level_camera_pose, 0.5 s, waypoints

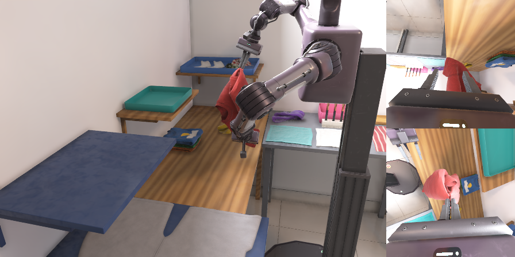R 224 339 1567, -34 94 4, -84 -32 44, 2. L 227 640 1356, 22 59 78, -96 -2 29, 60. Base. Camera 1624, -1 39 92, 100 3 0
R556585642466594504416468544002 L557660589522559578404498529060 B500500500

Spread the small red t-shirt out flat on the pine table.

R556585642466594504416468544000 L560665594525553581404500530060
